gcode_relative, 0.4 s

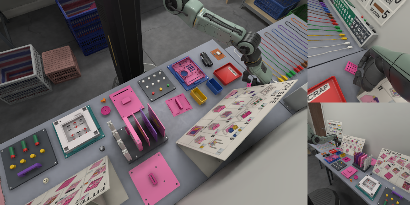R 690 51 45, 0 0 -100, 99 16 0, 3, tips 22 40 129, 24 72 131, 8 52 90, -13 49 80. Base. Camera 573 -624 770, -26 37 -89, 80 60 1

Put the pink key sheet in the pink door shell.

G91 G1 X-1.7 Y9.4 Z-24.0 A0.0 B0.0 C0.5 S3.4
